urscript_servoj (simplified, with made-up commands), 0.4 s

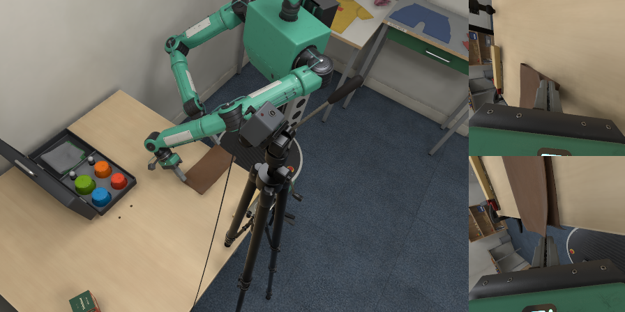R joints 49 27 -84 100 -93 48 38, 423 73 28, -24 69 -68, 22 -64 -74, 2. L joints 77 -5 -129 36 -88 99 -118, 667 158 25, -25 69 -68, 22 -64 -73, 2. Torso joints 622. Base. Camera 1101 900 1418, -41 -42 -81, -80 58 11
right: servoj([0.8563, 0.4783, -1.4628, 1.7476, -1.6164, 0.8410, 0.6688])
right: rq_move(251)
left: servoj([1.3422, -0.0937, -2.2573, 0.6207, -1.5420, 1.7309, -2.0511])
left: rq_move(251)
set_torso([0.622])
set_base([0.000, 0.000, 0.0000])

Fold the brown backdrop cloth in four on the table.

right: servoj([0.8477, 0.4843, -1.4552, 1.7421, -1.5977, 0.8368, 0.6422])
right: rq_move(255)
left: servoj([1.3355, -0.1068, -2.2638, 0.5990, -1.5463, 1.7414, -2.0561])
left: rq_move(255)
set_base([0.000, 0.000, -0.0002])
